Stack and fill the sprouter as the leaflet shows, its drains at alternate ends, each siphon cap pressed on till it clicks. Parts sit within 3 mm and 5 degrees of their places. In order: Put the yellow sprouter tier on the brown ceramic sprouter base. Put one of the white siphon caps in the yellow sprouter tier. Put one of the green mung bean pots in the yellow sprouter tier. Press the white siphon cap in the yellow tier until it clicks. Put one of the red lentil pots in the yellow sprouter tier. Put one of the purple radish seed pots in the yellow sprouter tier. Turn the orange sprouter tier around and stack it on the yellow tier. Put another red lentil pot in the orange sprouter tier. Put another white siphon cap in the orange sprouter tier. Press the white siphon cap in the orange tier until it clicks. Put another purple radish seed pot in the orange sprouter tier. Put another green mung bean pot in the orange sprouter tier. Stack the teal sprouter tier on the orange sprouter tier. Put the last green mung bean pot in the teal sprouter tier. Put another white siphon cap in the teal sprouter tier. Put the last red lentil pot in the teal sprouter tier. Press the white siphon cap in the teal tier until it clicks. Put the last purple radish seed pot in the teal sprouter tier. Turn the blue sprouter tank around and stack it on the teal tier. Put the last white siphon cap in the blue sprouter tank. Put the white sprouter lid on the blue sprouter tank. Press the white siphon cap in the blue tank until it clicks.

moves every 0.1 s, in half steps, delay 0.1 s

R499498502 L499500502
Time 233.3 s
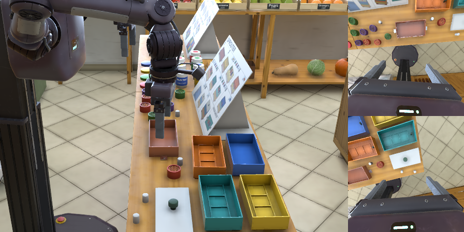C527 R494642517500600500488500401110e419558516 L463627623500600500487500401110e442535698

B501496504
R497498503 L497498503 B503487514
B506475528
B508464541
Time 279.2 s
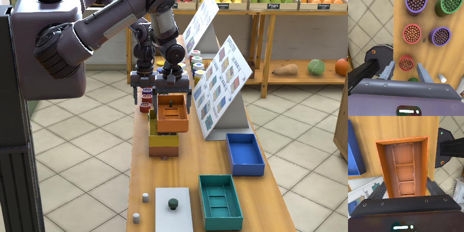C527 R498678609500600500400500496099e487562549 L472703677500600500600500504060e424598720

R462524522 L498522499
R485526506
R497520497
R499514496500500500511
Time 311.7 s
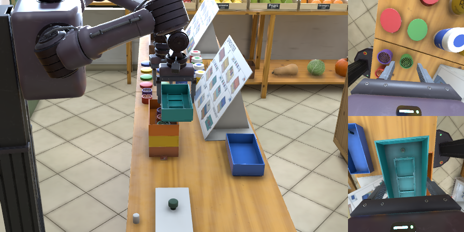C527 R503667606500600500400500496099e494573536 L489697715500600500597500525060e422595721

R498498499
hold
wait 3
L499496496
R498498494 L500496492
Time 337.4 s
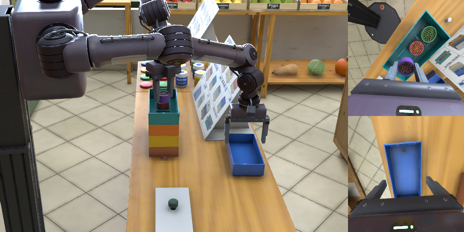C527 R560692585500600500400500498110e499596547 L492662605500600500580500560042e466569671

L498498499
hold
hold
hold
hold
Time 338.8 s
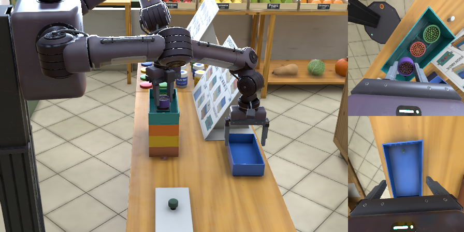C527 R560696585500600500400500499110e499598549 L492668605500600500580500560042e467571670

R496540501 L498538501
R496524501501500498478e499534511 L496522501500500500513
R496510499 L496510501
R493502496500500500500
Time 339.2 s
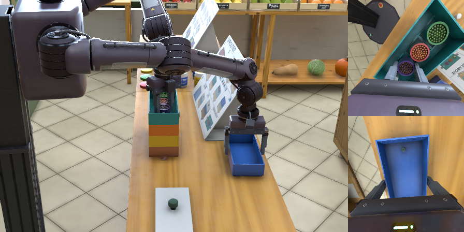C527 R560704585500600500400500499110e498605550 L492675605500600500580500560042e470576669

hold
hold
hold
R496494499 L498496501
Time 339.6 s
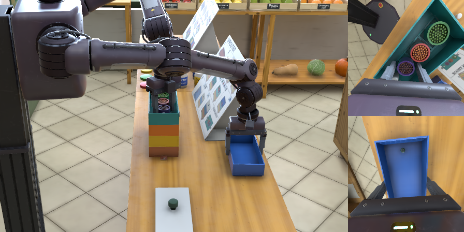C527 R560704585500600500400500499099e498606550 L492675605500600500580500560055e470576669

R496480499 L498482499
R496460499 L496462501
R495428497 L499434513
R491400498500502500500 L503418528
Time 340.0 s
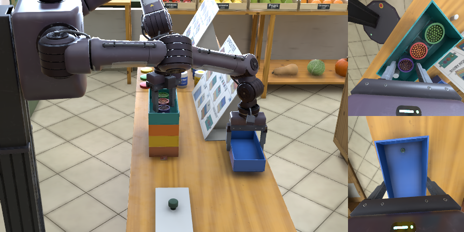C527 R560698585500600500400500499099e499603549 L492670605500600500580500560055e469574670

R482384503500510500500 L514440562500504500500e464466545
R469388508498522501500 L526474599500508500478e461482562
R452404515499538502500e488436478 L531494616500508500500
R436424523501554502500e485436475 L531504616500506500500
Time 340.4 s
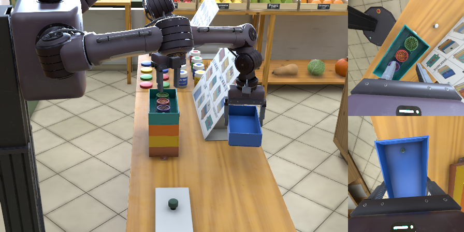C527 R556674586501600500401501511099e498589542 L497659621500600500582500557055e461567680

R426440524500564500500e484442479 L530514612502508499500
R426452526500568500500e482448488 L529526608502508499500
R432462524501570502500e485460498 L528540604502506499500
R439468527501570502500e488470501 L526556599500506500500
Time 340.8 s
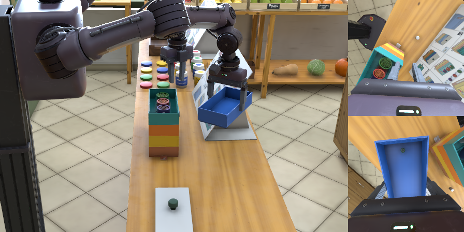C527 R541662592501600500417501557099e494575536 L504664646500600500585500552033e453569693

R445474527501570502500e489476507 L526568590500506500500
R449480528500570500500e490478511 L524578585502506499500e505556526
R453486527500568500500e495488512 L521582579501506498500e507568525
R457490526500568500500e494490516 L518582576499504498500e506568521
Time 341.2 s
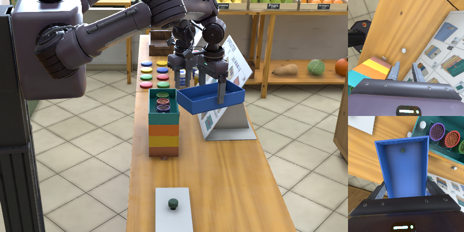C527 R530657598501600500458501591099e492569536 L510680666500600500588500548033e451578700

R460496527501570502500e496494518 L518574568500504500500e506564513
R462498527502570499500e497494519 L515564556502504499500e508556506
R465498526500568500500e501500518 L510544539
R465498526500568500500e500500523 L506526521501502498500
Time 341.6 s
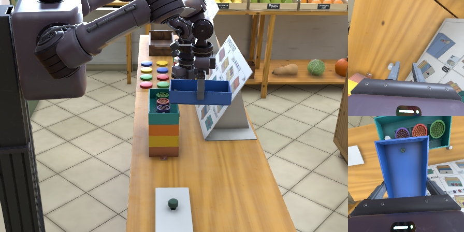C527 R521656605500600500509500600099e490566538 L513696681499600500589501545033e451591704

R463498526500568500500e498498523 L502510508
R463498524500568500500e499504521
R465498526502570499500e497500521
R465500526500570500500e500502523
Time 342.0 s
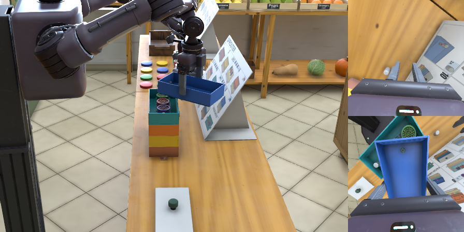C527 R514656611500600500558500581099e490566542 L514698683500600500589500545033e452593704

R465498526500568500500e498500525
R465498526501568502500e496498526
R467498523502564499500e498502523
R469498523502558499500e494496522
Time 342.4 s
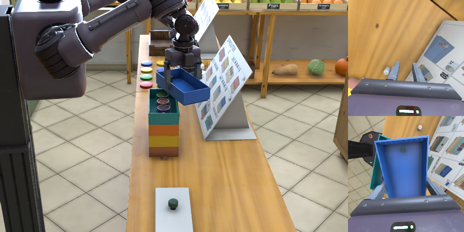C527 R507656618500600500591500541099e489565547 L514698683500600500589500545033e452593704

R475498517500548500500e495498522
R480498511500536500500e500504516
R487500507500522500500
R492500502500512500500
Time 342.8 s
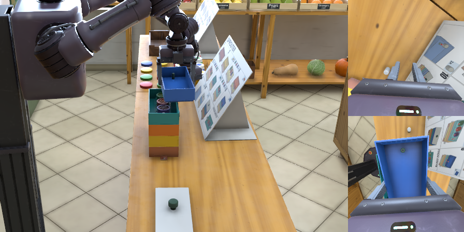C527 R502656622500600500600500510099e489565550 L514698683500600500589500545033e452593704

R496498499500506500500
R496496499502504499500
hold
R497498497500502500500
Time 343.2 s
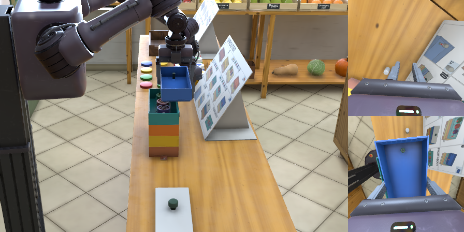C527 R502656622500600500600500505099e489566551 L514698683500600500589500545033e452593704

hold
hold
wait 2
R499498496 L498496494
hold
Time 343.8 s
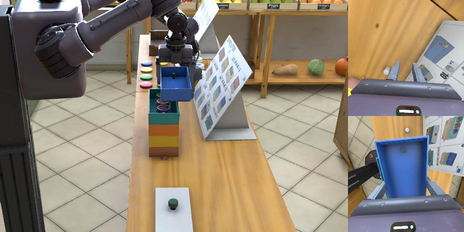C527 R502656622500600500600500504099e489566551 L514698683500600500589500545033e452593704

hold
hold
R484500486
R468504471
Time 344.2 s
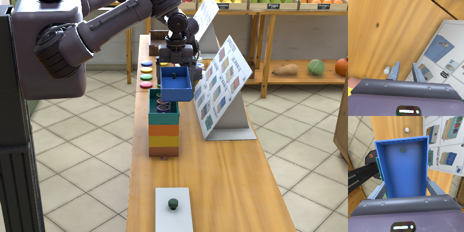C527 R502656622500600500600500504099e489566551 L514698682500600500589500545033e452593704

R454510458
R451516455
R467522469
R487524489
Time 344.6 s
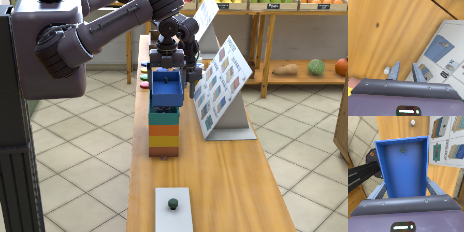C527 R493659615501600500600499504099e490567543 L514698682500600500589500545033e452593704

R496522499
R501516502500500500511e502504508
R499508498
hold
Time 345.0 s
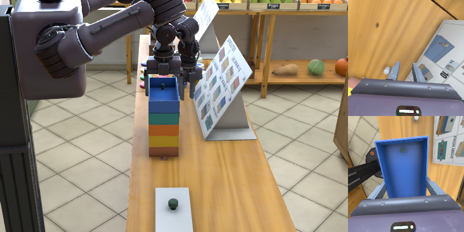C527 R492664614500600500600500504099e491569544 L514698683500600500589500545033e452593704

hold
L497498495
L489498482
L480498464
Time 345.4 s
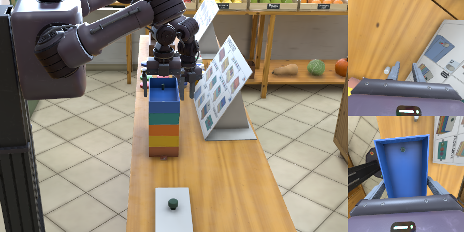C527 R492664613500600500600500504110e491569544 L514698682500600500589500545033e452593704

L467498438
R497496497 L457498424
R497482497 L466498441
R498462494 L480498464
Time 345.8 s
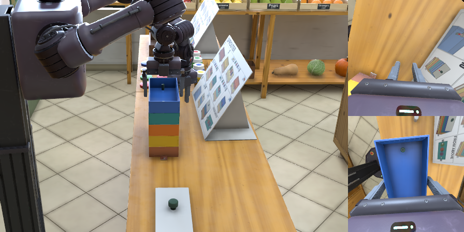C527 R492664614500600500600500504110e491568543 L508698671500600500589500545033e452593704

R501436479e477458475 L489498480
R501422458e465442453 L493498489
R504446422e472462425
R507486393500500500460e484492401
